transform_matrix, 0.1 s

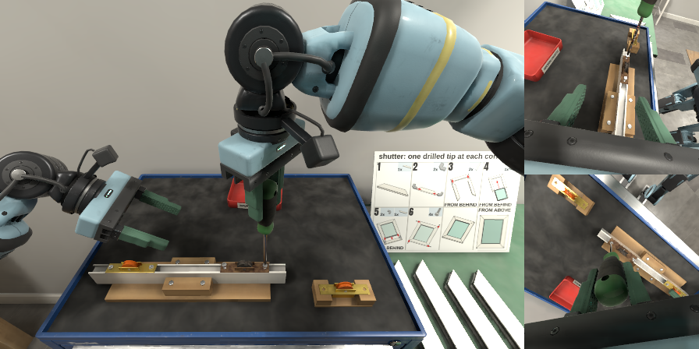R 372 -4 229, -1 -1 -100, -77 64 0, 33. L 405 174 141, 1 -83 -56, -100 0 -2, 70. Base. Head 0 38. Camera 121 0 480, 79 0 -61, 0 -100 0
right matrix: -0.636 -0.772 -0.008 0.372 -0.771 0.636 -0.008 -0.004 0.011 0.001 -1.000 0.229; gripper: 0.033
left matrix: -0.012 -1.000 0.010 0.405 -0.561 -0.002 -0.828 0.174 0.828 -0.016 -0.561 0.141; gripper: 0.070
base: 0.000 0.000 0.000
head: 0.001 0.661

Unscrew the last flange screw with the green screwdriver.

right matrix: -0.891 -0.454 -0.010 0.372 -0.454 0.891 -0.004 -0.004 0.011 0.001 -1.000 0.235; gripper: 0.001
left matrix: -0.013 -1.000 0.011 0.405 -0.561 -0.002 -0.828 0.174 0.828 -0.016 -0.561 0.141
